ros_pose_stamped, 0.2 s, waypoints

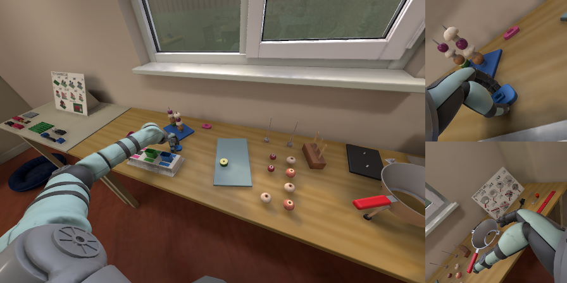R 339 -405 344, 64 72 -29, 64 -70 -31, 81, tips 13 -10 103, 18 89 104, 3 90 105. L 551 534 15, 6 -12 -99, -91 -43 0, 30, tips 13 -17 104, 18 -59 105, 3 -60 105. Base. Head 29 33. Camera 161 44 561, 62 41 -67, 48 -87 -9
right_pose: {position: {x: 0.3389, y: -0.4054, z: 0.3435}, orientation: {x: -0.777, y: -0.203, z: -0.495, w: 0.331}}
right_gripper: {position: 0.0806}
right_thumb: {thumb_x: 0.0126, thumb_y: -0.0103, thumb_z: 0.1033}
right_index: {index_x: 0.0178, index_y: 0.0890, index_z: 0.1043}
right_middle: {middle_x: 0.0034, middle_y: 0.0896, middle_z: 0.1053}
left_pose: {position: {x: 0.5513, y: 0.5340, z: 0.0155}, orientation: {x: 0.842, y: -0.535, z: 0.057, w: 0.037}}
left_gripper: {position: 0.0298}
left_thumb: {thumb_x: 0.0128, thumb_y: -0.0170, thumb_z: 0.1044}
left_index: {index_x: 0.0182, index_y: -0.0593, index_z: 0.1052}
left_middle: {middle_x: 0.0035, middle_y: -0.0595, middle_z: 0.1053}
base: {forward: 0.0000, left: 0.0000, turn_left: 0.000}
head: {pan: 0.511, tilt: 0.583}

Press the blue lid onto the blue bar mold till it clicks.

right_pose: {position: {x: 0.3388, y: -0.4052, z: 0.3436}, orientation: {x: -0.777, y: -0.203, z: -0.496, w: 0.331}}
left_gripper: {position: 0.0151}
left_thumb: {thumb_x: 0.0148, thumb_y: -0.0438, thumb_z: 0.0960}
left_index: {index_x: 0.0176, index_y: -0.0413, index_z: 0.0994}
left_middle: {middle_x: 0.0037, middle_y: -0.0486, middle_z: 0.1013}
base: {forward: 0.0002, left: -0.0001, turn_left: 0.000}
